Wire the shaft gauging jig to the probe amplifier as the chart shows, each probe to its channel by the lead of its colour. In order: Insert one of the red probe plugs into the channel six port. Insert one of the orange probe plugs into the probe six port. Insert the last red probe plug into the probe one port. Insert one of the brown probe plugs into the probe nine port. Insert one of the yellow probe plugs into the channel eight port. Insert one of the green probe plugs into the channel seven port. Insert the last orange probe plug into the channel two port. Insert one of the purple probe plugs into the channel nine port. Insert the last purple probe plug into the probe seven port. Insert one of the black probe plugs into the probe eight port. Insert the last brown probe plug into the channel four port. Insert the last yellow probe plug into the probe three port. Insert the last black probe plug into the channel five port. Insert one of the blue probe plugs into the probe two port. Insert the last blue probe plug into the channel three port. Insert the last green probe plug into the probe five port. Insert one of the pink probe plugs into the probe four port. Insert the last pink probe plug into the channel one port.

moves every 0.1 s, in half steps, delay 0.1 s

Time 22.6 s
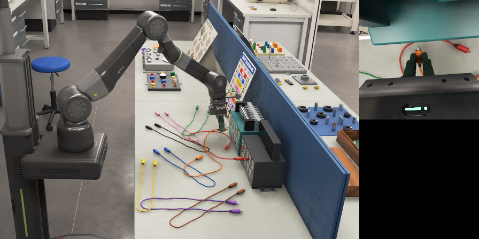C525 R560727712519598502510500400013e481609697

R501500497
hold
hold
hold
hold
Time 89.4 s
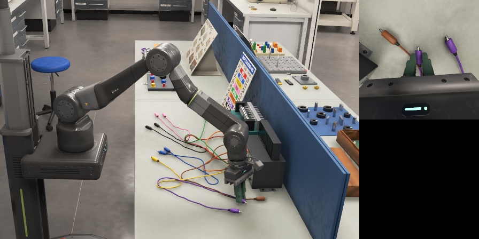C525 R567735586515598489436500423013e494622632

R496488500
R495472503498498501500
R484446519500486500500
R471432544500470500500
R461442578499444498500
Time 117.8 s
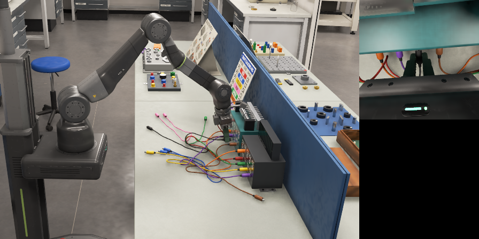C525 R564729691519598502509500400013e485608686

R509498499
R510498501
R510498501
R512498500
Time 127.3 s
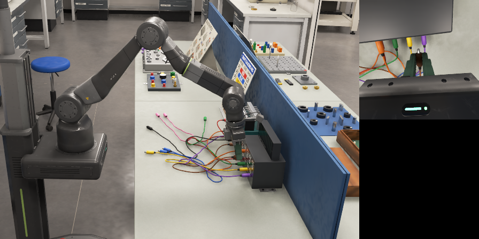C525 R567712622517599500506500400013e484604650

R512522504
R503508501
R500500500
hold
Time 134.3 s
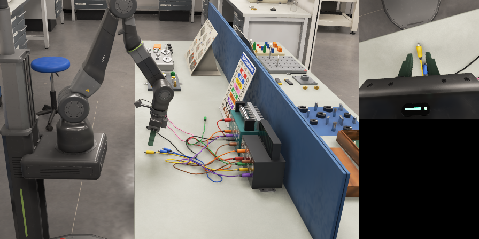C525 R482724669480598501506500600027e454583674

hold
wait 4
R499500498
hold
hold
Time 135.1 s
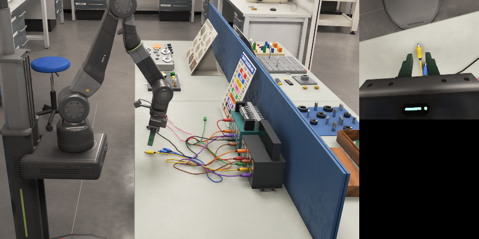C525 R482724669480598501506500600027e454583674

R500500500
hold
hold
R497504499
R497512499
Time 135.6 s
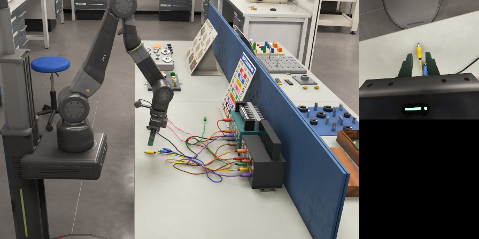C525 R483724669480598501506500600027e455583674

R497522499502498499500
R500532500502496499500
R500536500499496498500
R500536500
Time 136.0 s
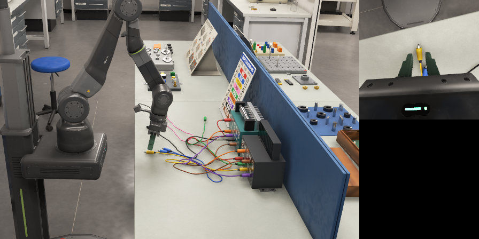C525 R483730669481598501504500600027e459586675

R498528501501498497500
R497520499
R497510499
hold
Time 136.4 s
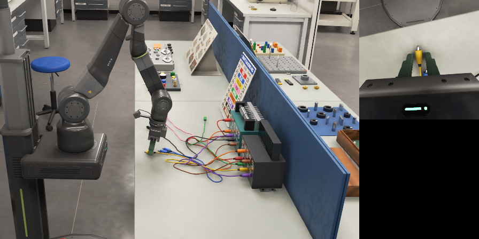C525 R482736669482598501503500600027e465590678

hold
R497498499500500500473
hold
hold
R500500500
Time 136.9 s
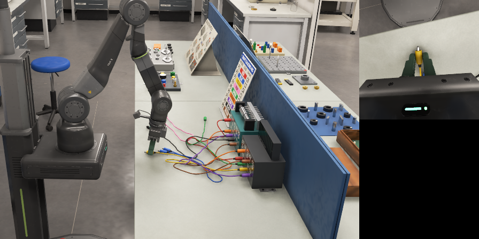C525 R482736669482598501503500600013e466590678

hold
hold
R499488498
R500472500500502500500
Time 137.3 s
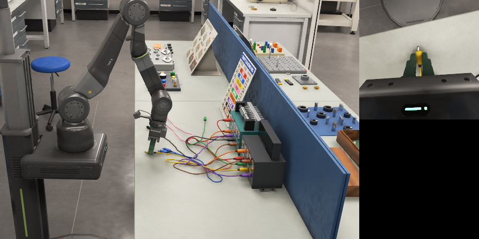C525 R483736669482598501503500600013e466590678

R516450507500520500500
R536436516500544500500
R557444524500568500500
R572464529500584500500
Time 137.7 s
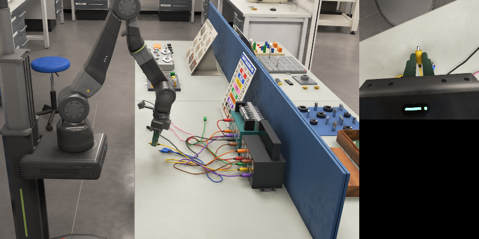C525 R488725671483598505525500597013e458585675

R580478531501592502500
R580482531501594502500
R580482531500594500500
R578482532499594498500
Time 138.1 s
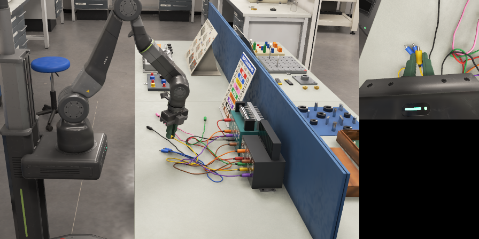C525 R503720677487598514574500567013e459585673

R580482531499592498500
R582484529502592499500
R581484528502594499500
R580482526500594500500
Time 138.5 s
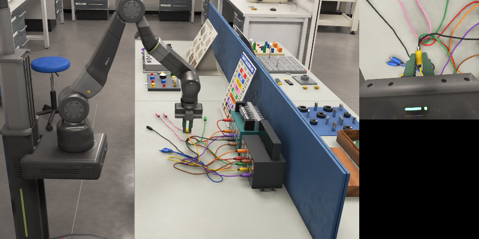C525 R520717684499598518600500505013e462587675

R580482526500594500500
R580482526499594498500
R579482524499594498500
R579484524501594497500
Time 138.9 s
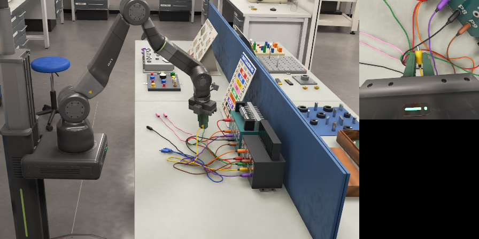C525 R540713690512598513575500433013e466590678

R581488525501594497500
R582498522502590499500
R569518516502564499500
R553534510500536500500
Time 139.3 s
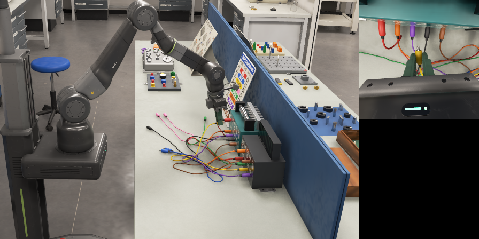C525 R557712695518598504519500402013e472596684

R531530504
R514520501501504497500
R503508498
hold
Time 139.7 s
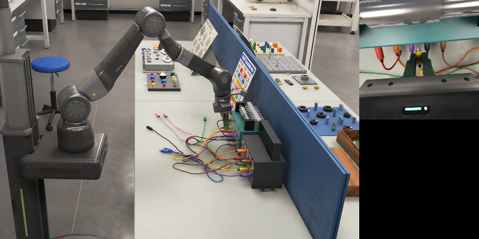C525 R563718697519598502509500400013e479603687

hold
R499498498
R504498500
R507498500
R509498499
R509498499
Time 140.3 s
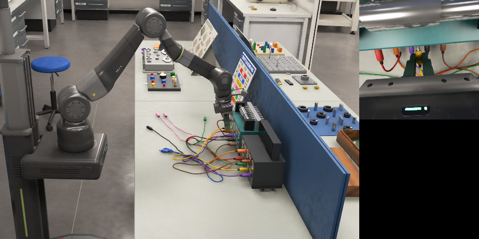C525 R564718697519598502509500400013e480604687

R509498499
R512498500500500500500
R514498501
R517498501
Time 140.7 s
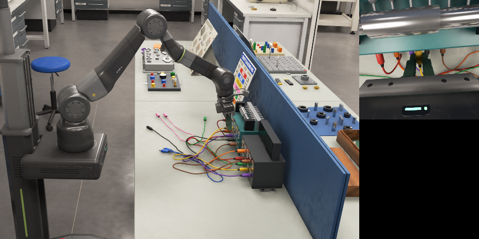C525 R566718697518598502509500400013e482605687

R517500501
R517500501
hold
R504500500
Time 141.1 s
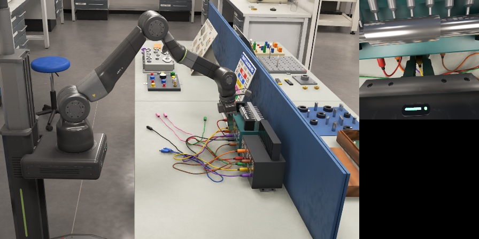C525 R568718697517598502509500400013e483606687

R502500499
R499500498
R497498499
hold
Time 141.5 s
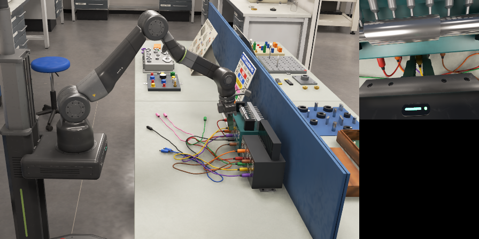C525 R568718697518598502509500400013e482606687

R497498499
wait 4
R494498499
hold
hold
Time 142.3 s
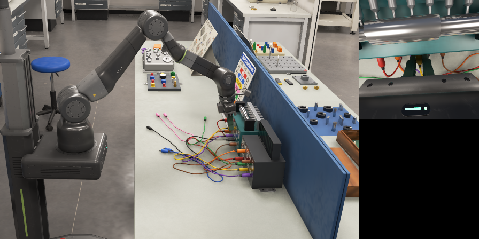C525 R568718697519598502509500400013e482606687

R497498499500500500500
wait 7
R497498499500500500512
hold
hold
hold
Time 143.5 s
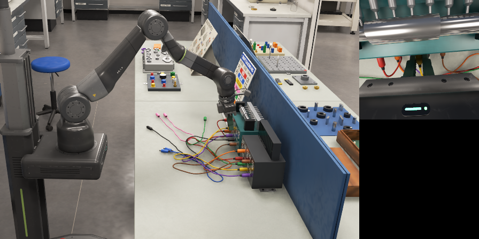C525 R568718697519598501509500400021e482606687

hold
R496488498
R489476497501498502500
R462462507501482502500
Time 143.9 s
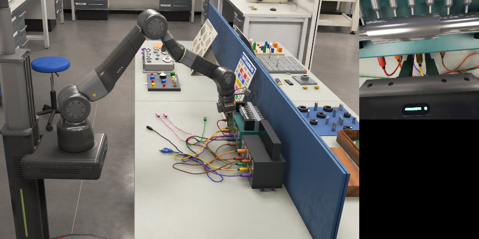C525 R567717697519598502509500400025e482605687

R434456519500460500500
R405466533500436500500
R386486540500420500500
R379500544500414500500
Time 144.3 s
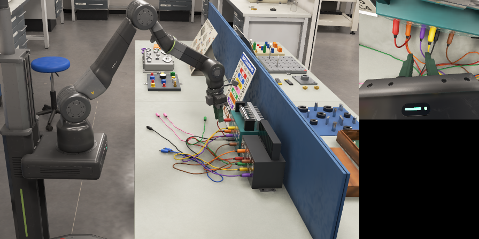C525 R552710702517598508542500409025e472596686

R377504545500412500500
R376508543498410501500
R376512543499412503500
R376520543501412502500
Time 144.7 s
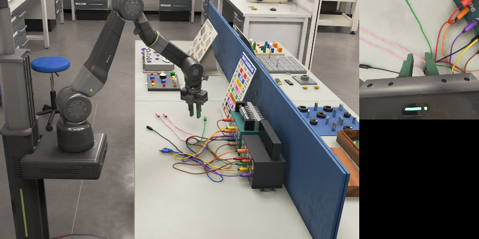C525 R526711711509598516589499454025e458588687

R378526542501414502500
R379532540500414500500
R380534539500414500500
R387534537500418500500
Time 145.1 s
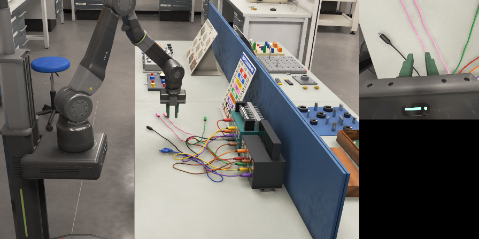C525 R500717720498598518599499515025e450585691

R394532535499424503500
R417526525499440503500
R442518517501460502500
R469508507500478500500
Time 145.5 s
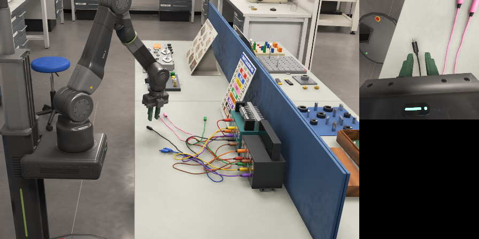C525 R481723727489598514579500561025e445585698

R489502502500492500500
R499498498
hold
R499498498
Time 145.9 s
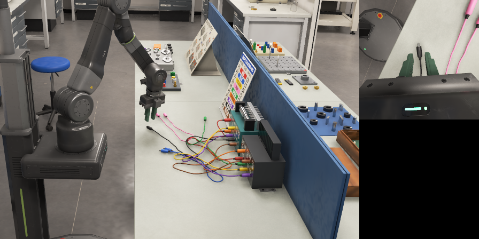C525 R478724727488598513575500566025e444585699

hold
R501500497
R506504491
R510512486503498501500
R516522481503496501500
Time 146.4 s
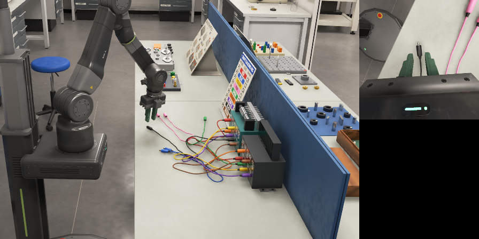C525 R479725726488598514575500566025e445585699

R513526483
R501524494
R491520505
R489520509
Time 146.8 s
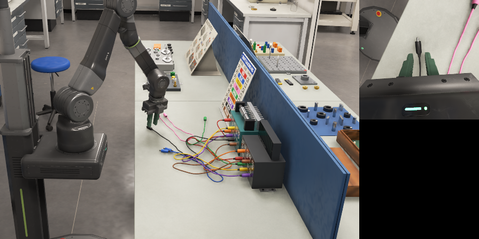C525 R481730725487598514574500567025e450588701

R489518509
R491518508
R493514507
R493510504
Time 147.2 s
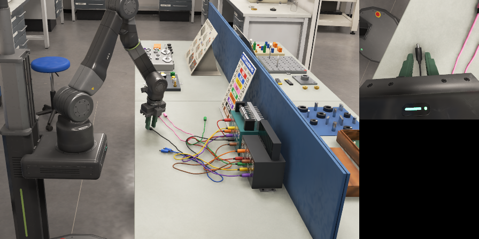C525 R479734727488598514574500567025e451591705

R494506501
hold
hold
R499498498500500500476
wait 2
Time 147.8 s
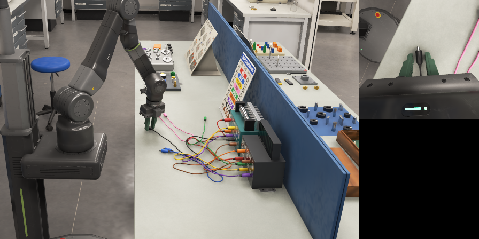C525 R478736727487598514574500567025e452592706

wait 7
R501500497
hold
hold
hold
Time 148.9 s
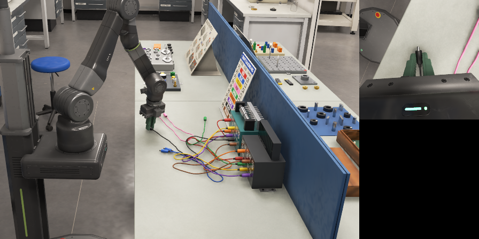C525 R478735727487598514574500567013e452592706

R506494491
R513484483
R519462477
R523442469500506500500
R543444443500526500500
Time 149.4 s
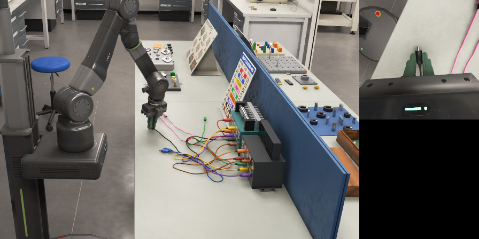C525 R481732725487598514574500567013e451590702

R562458417500544500500
R573472401500556500500
R575480397500560500500
R577486396498560501500
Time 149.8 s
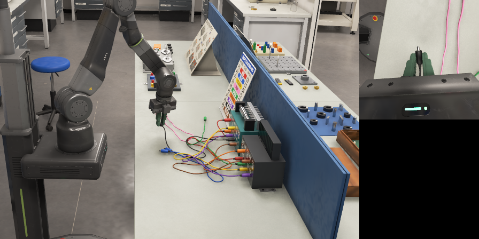C525 R491723712491598517587500549013e451585689

R577486396497560499500
R577486396497560499500
R577486396499560498500
R577486396500560500500
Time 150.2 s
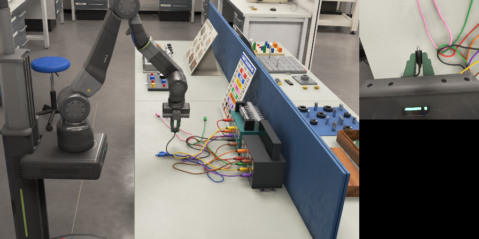C525 R509719688500598519600500501013e457585677

R577486396500560500500
R577486396499558498500
R577486396499558498500
R574484395499560498500
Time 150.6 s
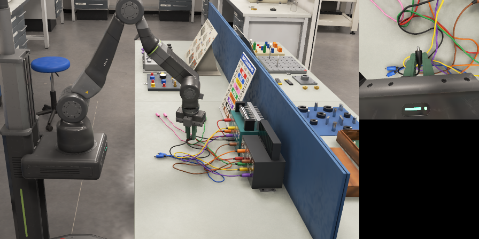C525 R526716666508598518591501458013e463587666

R574484395497560499500
R574484395498560501500
R574486395500560500500
R575486397499560498500
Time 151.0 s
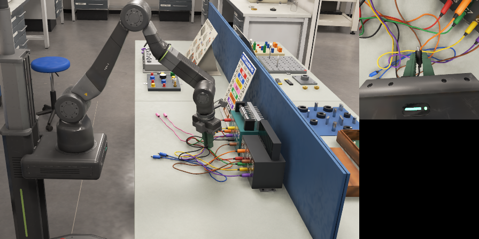C525 R540713646514598513568500427013e470591657

R575486397499558498500
R576492399499558498500
R576500406499554498500
R563520438499536498500
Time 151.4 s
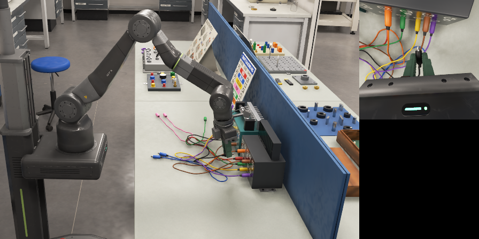C525 R557711624518598507531501405013e479599648

R546534472499518498500
R527532495
R514520503
R505508504
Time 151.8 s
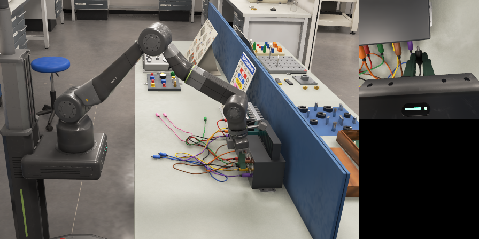C525 R570717613519598502508500400013e487609644

hold
hold
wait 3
R498498504
hold
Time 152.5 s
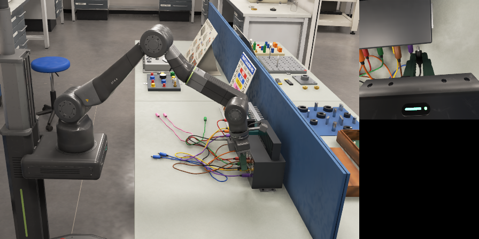C525 R571718613520598502508500400013e488610644

hold
hold
hold
R504496502
R508496502
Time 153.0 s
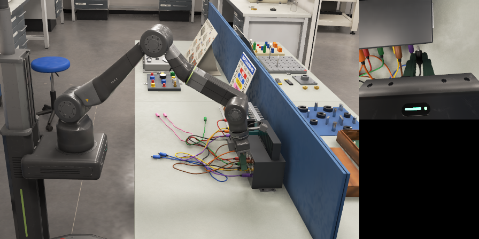C525 R571718613520598502508500400013e488609644

R511498503
R509500504
R509498504
R511498503
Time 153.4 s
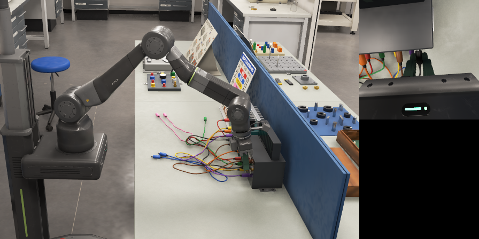C525 R573718613519598502508500400013e489611644

R514498503
R515498502
R517498501
R515498502
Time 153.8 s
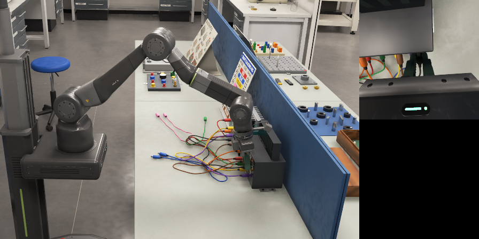C525 R574718614518598502508500400013e491612644

R506498501
R501498502
R498498501
R496498500
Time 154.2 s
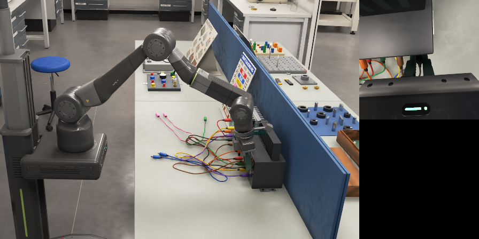C525 R575718614519598502508500400013e491613644

hold
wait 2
R496498500500500500512
hold
hold
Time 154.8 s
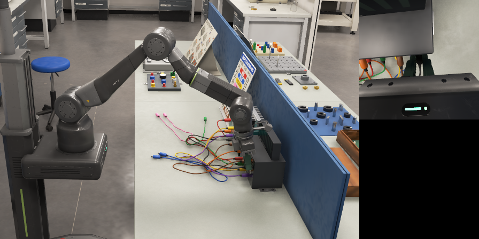C525 R575718614520598502508500400013e490612644

hold
hold
hold
R498496501
R497488502
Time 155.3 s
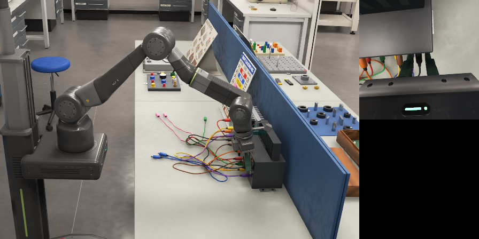C525 R575718613520598502508500400025e490612644

R492478503500498500500
R472464515500480500500
R447456533500458500500
R426466551500436500500
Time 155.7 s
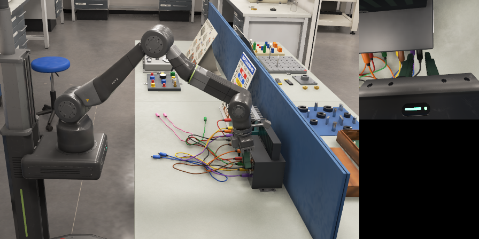C525 R572714615519598503514500401025e487609645

R413486561500418500500
R409498566498410501500
R409502566498410501500
R406504565501410502500
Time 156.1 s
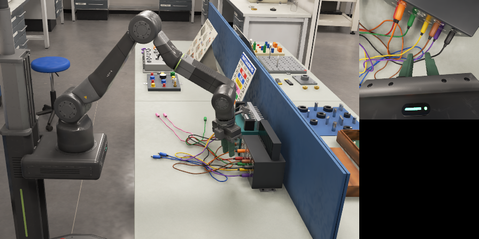C525 R555710626516598512564499423025e477597649

R406506565501408502500
R406510565500408500500
R405516563500410500500
R405522563499410503500
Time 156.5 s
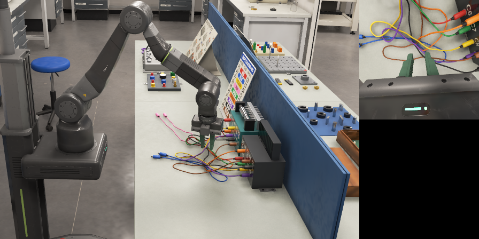C525 R538711638506598518596499471025e469591653

R406528561499408503500
R406532561500408500500
R407532559500410500500
R411530557500414500500
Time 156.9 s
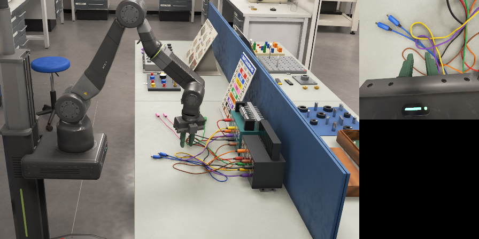C525 R519716651493598518593500537025e464588660

R418528553500418500500
R434522541500434500500
R451514528501454502500
R473506514501476502500
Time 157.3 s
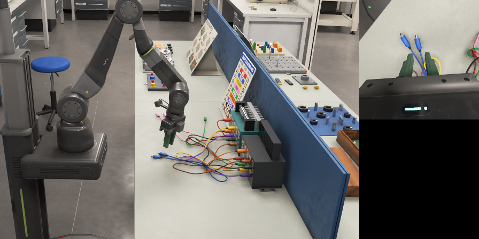C525 R499723664484598509550500587025e461586668

R490502506
hold
R499500498500500500500
R499500498500500500495
